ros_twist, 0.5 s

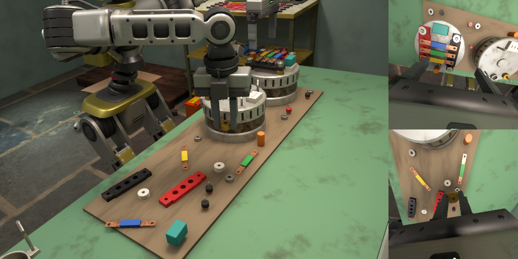R 544 -188 982, 1 0 -100, 92 40 1, 25. L 445 177 1053, 0 0 -100, 0 -100 0, 110. Base. Camera 890 -689 1338, -56 64 -52, 79 61 -10

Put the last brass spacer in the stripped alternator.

right_twist: {linear: {x: -0.060, y: 0.211, z: 0.067}, angular: {x: 0.00, y: 0.00, z: 0.00}}
right_gripper: {position: 0.019}
left_twist: {linear: {x: 0.000, y: 0.000, z: 0.000}, angular: {x: 0.00, y: 0.00, z: 0.00}}
left_gripper: {position: 0.110}
cmd_vel: {linear: {x: 0.000, y: 0.000}, angular: {z: 0.000}}
